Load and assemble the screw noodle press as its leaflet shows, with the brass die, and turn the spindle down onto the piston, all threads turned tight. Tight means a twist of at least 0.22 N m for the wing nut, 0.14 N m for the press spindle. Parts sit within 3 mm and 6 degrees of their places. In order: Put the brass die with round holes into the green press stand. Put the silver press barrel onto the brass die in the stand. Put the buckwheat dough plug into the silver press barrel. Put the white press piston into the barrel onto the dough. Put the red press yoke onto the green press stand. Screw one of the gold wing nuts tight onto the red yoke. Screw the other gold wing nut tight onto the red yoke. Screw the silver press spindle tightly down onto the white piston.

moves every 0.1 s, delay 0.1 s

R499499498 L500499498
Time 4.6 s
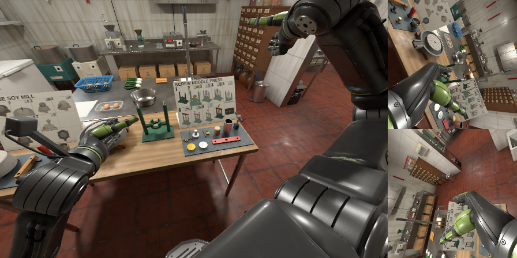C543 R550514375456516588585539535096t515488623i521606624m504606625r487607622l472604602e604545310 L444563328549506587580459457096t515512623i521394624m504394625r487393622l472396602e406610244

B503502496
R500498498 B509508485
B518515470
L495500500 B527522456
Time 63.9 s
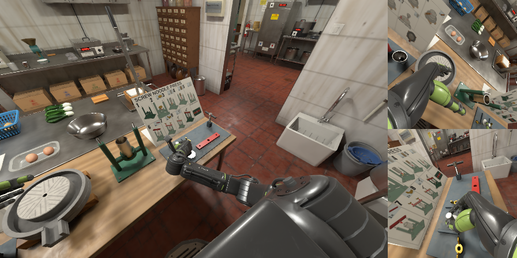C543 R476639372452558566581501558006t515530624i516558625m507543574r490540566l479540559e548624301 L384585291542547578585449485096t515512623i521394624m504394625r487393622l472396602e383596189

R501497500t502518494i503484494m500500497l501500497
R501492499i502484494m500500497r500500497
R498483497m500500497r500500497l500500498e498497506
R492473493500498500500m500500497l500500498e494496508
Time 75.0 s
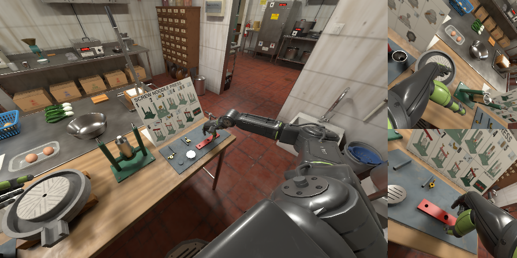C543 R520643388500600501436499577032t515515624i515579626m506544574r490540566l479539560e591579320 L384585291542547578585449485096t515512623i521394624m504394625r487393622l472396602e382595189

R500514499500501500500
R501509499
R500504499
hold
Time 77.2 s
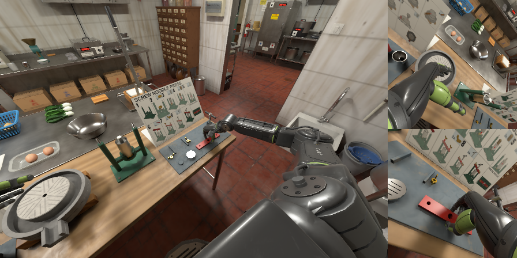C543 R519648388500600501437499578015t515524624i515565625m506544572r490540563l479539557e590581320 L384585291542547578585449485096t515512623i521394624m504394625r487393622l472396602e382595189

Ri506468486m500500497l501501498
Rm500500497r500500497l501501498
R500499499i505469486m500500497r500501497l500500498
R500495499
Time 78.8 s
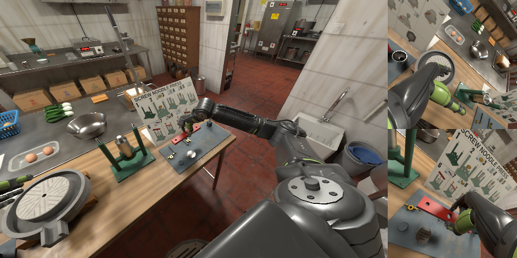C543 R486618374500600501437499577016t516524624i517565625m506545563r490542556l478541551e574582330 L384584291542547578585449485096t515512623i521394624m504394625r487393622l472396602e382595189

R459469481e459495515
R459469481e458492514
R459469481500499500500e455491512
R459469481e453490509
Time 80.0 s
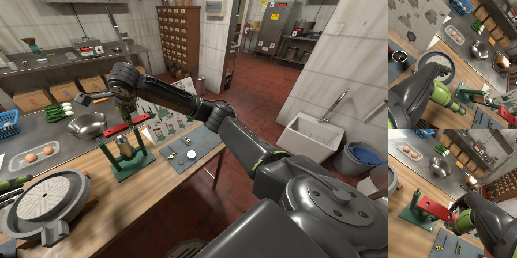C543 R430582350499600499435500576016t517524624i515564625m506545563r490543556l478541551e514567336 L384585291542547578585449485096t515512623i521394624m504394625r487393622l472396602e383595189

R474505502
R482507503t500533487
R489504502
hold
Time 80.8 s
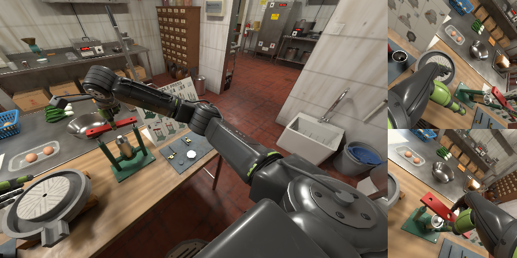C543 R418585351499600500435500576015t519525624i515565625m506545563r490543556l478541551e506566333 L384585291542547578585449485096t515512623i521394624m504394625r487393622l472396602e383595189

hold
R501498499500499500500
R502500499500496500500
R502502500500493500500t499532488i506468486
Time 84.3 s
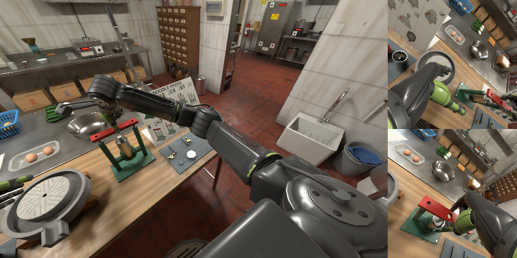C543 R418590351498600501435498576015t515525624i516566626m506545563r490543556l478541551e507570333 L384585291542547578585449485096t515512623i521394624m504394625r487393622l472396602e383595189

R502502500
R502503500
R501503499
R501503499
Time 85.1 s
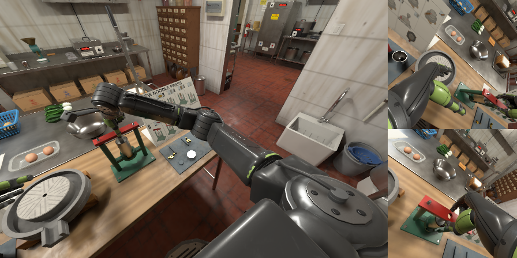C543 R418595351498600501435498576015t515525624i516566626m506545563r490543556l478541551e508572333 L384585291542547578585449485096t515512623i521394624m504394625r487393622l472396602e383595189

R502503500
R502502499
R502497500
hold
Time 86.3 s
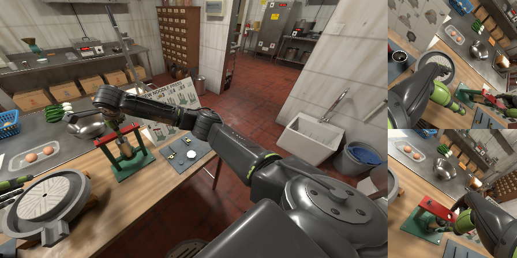C543 R418596351498600501435498576016t515524624i515566626m506545563r490543556l478541551e509572333 L384585291542547578585449485096t515512623i521394624m504394625r487393622l472396602e383595189

R502493499t500496500i500505500
R503487499t500486500i500514500m500499505r500500503l501498502
R511481499i500515500m500500506r500497506l501498505
R522479499t500491500i500511500m500500506r500498504l500499504
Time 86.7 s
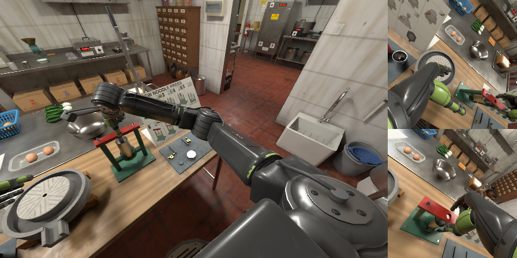C543 R419593351498600501435498576024t515519624i515572626m506545564r490543556l478541551e508571333 L384585291542547578585449485096t515512623i521394624m504394625r487393622l472396602e383595189

R536483498t500498500i500503500m500500506r500498506l500501504
R546490497m500499505r500499505l500500504
R547497497500497500500m500499504l501499504
R542502497500494500500
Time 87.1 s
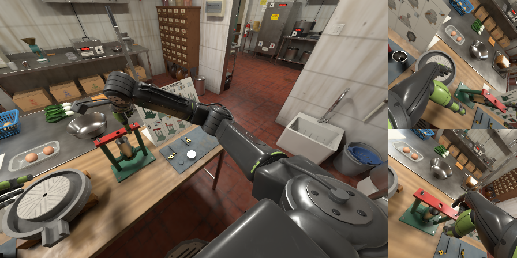C543 R432587350498600501435498576038t515511624i515583626m506544572r490540564l478540557e519571338 L384585291542547578585449484096t515512623i521394624m504394625r487393622l472396602e383595189

R530508498499489499500m500500501
R520513499499485499500
R513516499500483499500e524509500
R512517499500482500500e523508499
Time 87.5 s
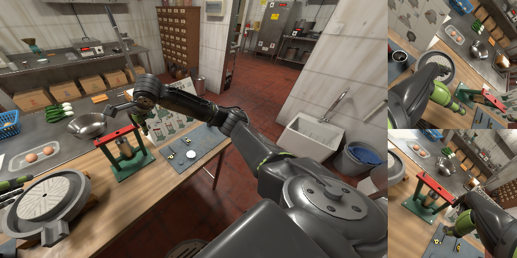C543 R446591349498600501423498563037t515511624i515582626m506543574r490540566l479539559e536576339 L384585291542547578585449485096t515512623i521394624m504394625r487393622l472396602e383595189

R512517499500481500500e522509498
R512516499500481500500e520508498
R511516499500481500500
R511517499500481500500
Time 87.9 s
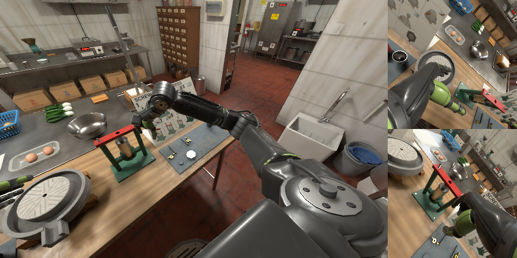C543 R450598349499600501408498539037t515511624i515582626m506543574r490540566l479539559e545580338 L384584291542547578585449485096t515512623i521394624m504394625r487393622l472396602e382595189

R511516499500481500500
R511516499500481500500
R511516499500482500500
R511517499500482500500
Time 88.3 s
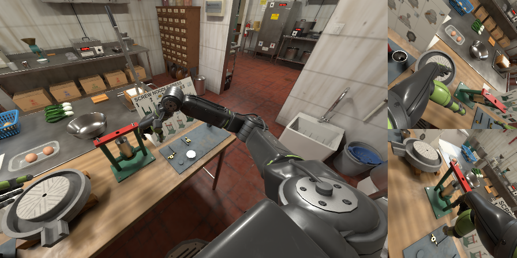C543 R454605349499600501401499514037t515511624i515582626m506543574r490540566l479539559e549582337 L384584291542547578585449485096t515512623i521394624m504394625r487393622l472396602e382595189

R511517499500481500500
R511516499500481500500
R511516499500481500500
R511516499500481500500
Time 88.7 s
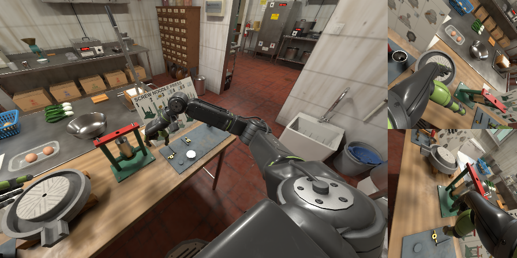C543 R459614348499600501401499483037t515511624i515582626m506543574r490540566l479539559e553585336 L384584291542547578585449485096t515512623i521394624m504394625r487393622l472396602e382595189

R511516499500481500500
R511517498500481499500
R511517498501481499500
R510516500501482500500
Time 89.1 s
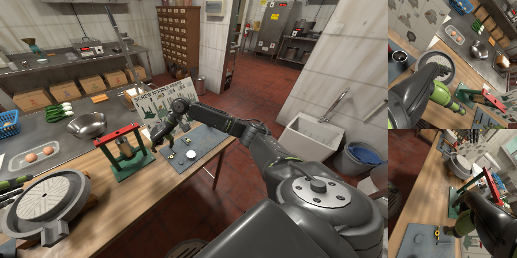C543 R463620348499600500409500459037t515511624i515582626m506543574r490540566l479539559e552587335 L384584291542547578585449485096t515512623i521394624m504394625r487393622l472396602e382595189

R509518504500483500500
R508520509500484500500
R505522515500487500500
R503522520501490500500
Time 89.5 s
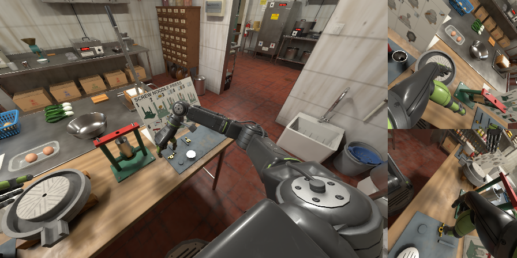C543 R467630351499600501424500435037t515511624i515582626m506543574r490540566l479539559e547589335 L384584291542547578585449485096t515512623i521394624m504394625r487393622l472396602e382595189

R502518517501493500500
R501511512501496500500
R501504506
hold
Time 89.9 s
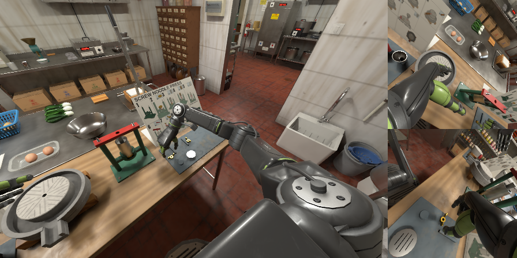C543 R467637357499600501430500428037t515511624i515582626m506543574r490540566l479539559e542589334 L384584291542547578585449485096t515512623i521394624m504394625r487393622l472396602e383595189

R501499499500500500500
hold
R501499500
R501500500
R501503499
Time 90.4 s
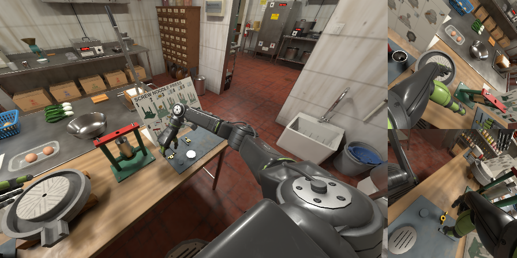C543 R467637358500600501430500428037t515511624i515582626m506543574r490540566l479539559e542589335 L384584291542547578585449485096t515512623i521394624m504394625r487393622l472396602e382595189

R501508498500500499500
R501514499499500499500
R501517499
R501514499
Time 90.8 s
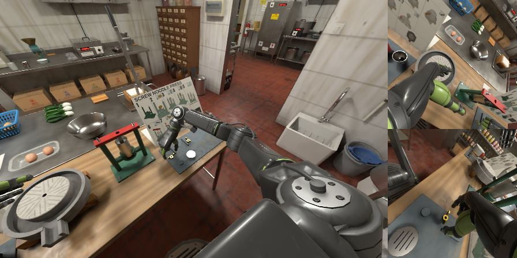C543 R467642357501600500430500428037t515511624i515582626m506543574r490540566l479539559e541591334 L384584291542547578585449485096t515512623i521394624m504394625r487393622l472396602e382595189

R501509499
R501504499
hold
hold
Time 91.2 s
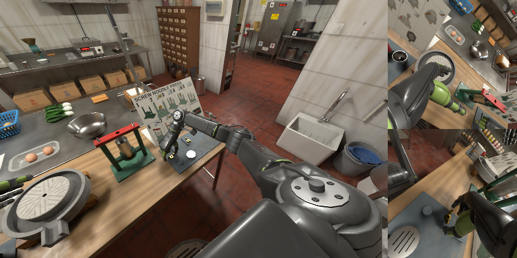C543 R467645358501600501430501428037t515511624i515582626m506543574r490540566l479539559e540592333 L384584291542547578585449485096t515512623i521394624m504394625r487393622l472396602e382595189

hold
Rt500505500i500496499
R502500500
Ri500495500
R501500499t500505500i500495500
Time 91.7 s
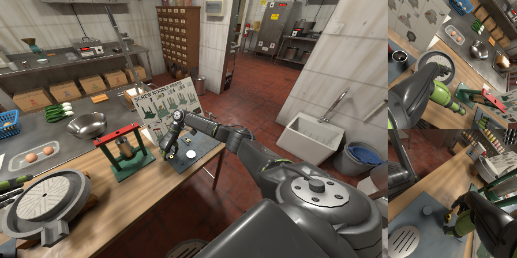C543 R467645358501600501430501428034t515512624i515578625m506543574r490540566l479539559e540592333 L384584291542547578585449485096t515512623i521394624m504394625r487393622l472396602e382595189

hold
Rt501500500i500495500
Rt501500500i500496500
Rt501500500i500496500
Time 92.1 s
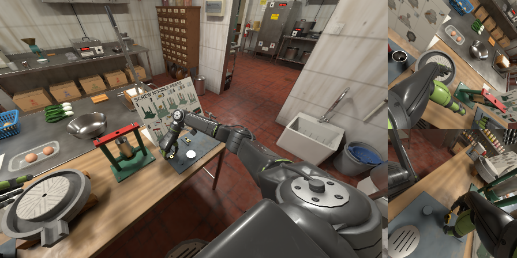C543 R467645358501600501430501428032t515512624i515573625m506543574r490540566l479539559e540592333 L384584291542547578585449485096t515512623i521394624m504394625r487393622l472396602e382595189

Rt500501500i500495500
Rt500501500
Ri500496500
Ri500495500
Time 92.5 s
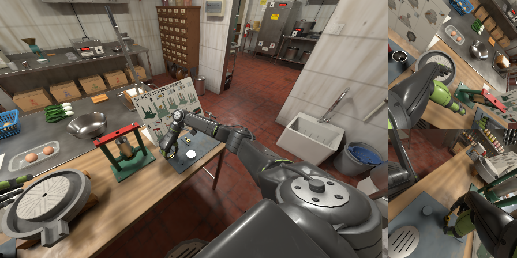C543 R467645357501600501430501428030t515511624i515569625m506543574r490540566l479539559e540592333 L384584291542547578585449485096t515512623i521394624m504394625r487393622l472396602e382595189

hold
Rt500505500i500497499
Rt501514499i501491497m500500498r500501498l500501499
Rt501522497i502484495m500500497r500500497l501500497
Rt501524496i502483494
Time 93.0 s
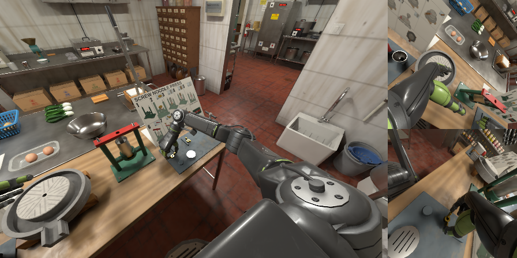C543 R467645358501600501430501428028t515512624i515566625m506544572r490540564l479539558e540592333 L384584291542547578585449485096t515512623i521394624m504394625r487393622l472396602e382595189

Rt502524496i503482495m500500497r500500497l501500497
R500499499m500500497r500500497
R500498498m500500497l500500498
R500497498i502481494m500500497r500500497l500500498
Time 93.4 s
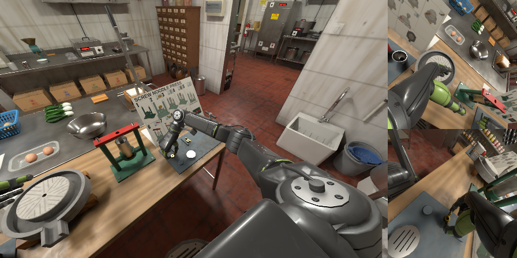C543 R467645358501600500430501428026t515514624i516566625m506544569r490540561l479539555e540592333 L384584291542547578585449485096t515512623i521394624m504394625r487393622l472396602e382595189

R501495499500501500500
R502493500m500500497r500501497l500501498
R502491500500500500500e501494503
R501492499m500500497r500501498l500501498
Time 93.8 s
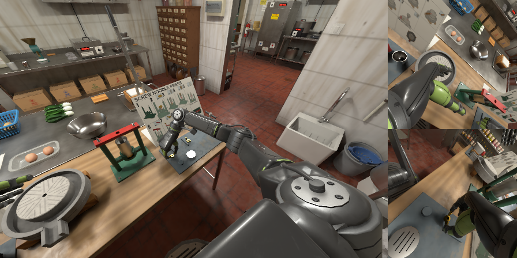C543 R467643357501600500430501429026t515514624i516567625m506544566r490541558l479540553e541591334 L384584291542547578585449485096t515512623i521394624m504394625r487393622l472396602e382595189

R501495499
hold
Rm500501499r500501499l500501499
hold
R501499500
R501498500m500501499r499502499
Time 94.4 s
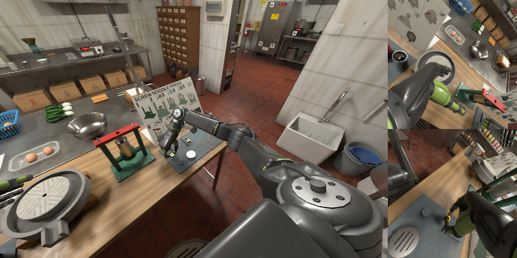C543 R467642357501600500430501429027t515514624i516567625m506545563r490542556l478541551e541590334 L384584291542547578585449485096t515512623i521394624m504394625r487393622l472396602e382595189

R500494499
R500488498
R497478494500502500500
R493468489500505500500
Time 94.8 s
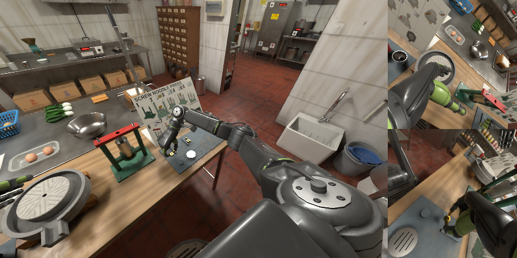C543 R467637356501600500429501429027t515514624i516567625m506545562r490543556l478542551e542589335 L384584291542547578585449485096t515512623i521394624m504394625r487393622l472396602e383595189

R486462482500508500500
R480459475500510500500
R476458472500512500500
R475459472500513500500e493488505
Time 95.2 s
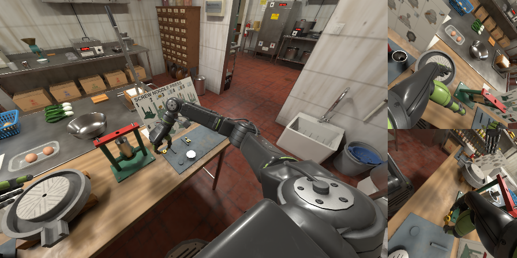C543 R458620347501600500420501440027t515514624i516567625m506545562r490543556l478542551e543586336 L384584291542547578585449485096t515512623i521394624m504394625r487393622l472396602e382595189

R474460475500512501500
R472460479500512501500
R467461486500512500500
R462463492500512500500
